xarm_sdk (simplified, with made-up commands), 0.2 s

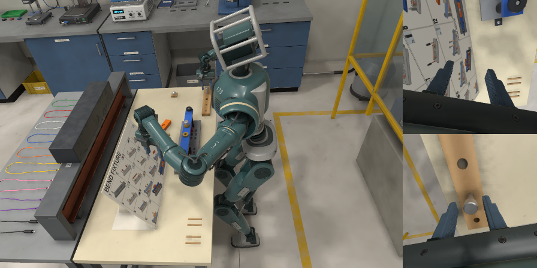R 229 -425 67, 0 1 -100, 100 1 0, 42. L 401 287 217, 0 1 -100, -93 36 0, 54. Base. Camera 61 1131 1099, 11 -73 -67, -99 -7 -9
right.set_servo_cartesian([228.7, -425.2, 66.9, -179.8, -0.5, 90.7])
right.set_gripper_position(323)
left.set_servo_cartesian([401.4, 287.0, 216.8, 179.9, 0.4, -111.3])
left.set_gripper_position(416)
base.move(0.0, 0.0, 0.0)

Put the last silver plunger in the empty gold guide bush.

right.set_servo_cartesian([228.8, -425.0, 66.8, -179.9, -0.5, 90.7])
right.set_gripper_position(14)
left.set_servo_cartesian([401.3, 287.0, 216.8, 179.9, 0.4, -111.3])
